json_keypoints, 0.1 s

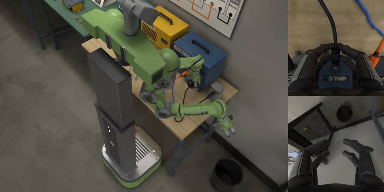R 333 -549 970, 29 -40 -87, 47 85 -23, 36, tips 18 -26 147, 18 26 146, -18 26 146, -18 -26 146. L 485 -126 897, 4 0 -100, 1 100 0, 4, tips 19 9 145, 18 -11 145, -18 -16 146, -18 16 146. Base. Camera -558 -740 2337, 40 43 -81, 75 -67 1
{"right": {"points": [298.6, -500.8, 1074.5, 320.1, -572.7, 976.7, 346.7, -524.7, 963.5], "thumb": [18.2, -26.1, 146.7], "index": [18.4, 26.3, 146.5], "middle": [-18.4, 26.2, 146.2], "ring": [-18.4, -26.0, 146.4]}, "left": {"points": [480.2, -125.6, 1017.0, 485.0, -113.7, 897.1, 484.7, -137.6, 897.1], "thumb": [18.9, 8.9, 144.5], "index": [18.4, -11.0, 144.9], "middle": [-18.4, -16.2, 146.2], "ring": [-18.4, 15.8, 145.8]}, "base": [0.0, 0.0, 0.000]}

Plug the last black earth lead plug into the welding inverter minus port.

{"right": {"points": [298.5, -500.8, 1074.5, 320.0, -572.8, 976.7, 346.6, -524.8, 963.6], "thumb": [18.2, -26.7, 146.2], "index": [18.4, 26.6, 146.1], "middle": [-18.4, 26.4, 146.1], "ring": [-18.4, -26.4, 146.1]}, "left": {"points": [487.1, -125.4, 1017.2, 492.0, -115.6, 897.3, 491.7, -135.6, 897.3], "thumb": [18.7, -16.9, 128.5], "index": [18.4, 27.1, 118.1], "middle": [-18.4, 27.5, 117.3], "ring": [-18.4, -27.0, 117.9]}, "base": [-0.1, 0.1, 0.000]}
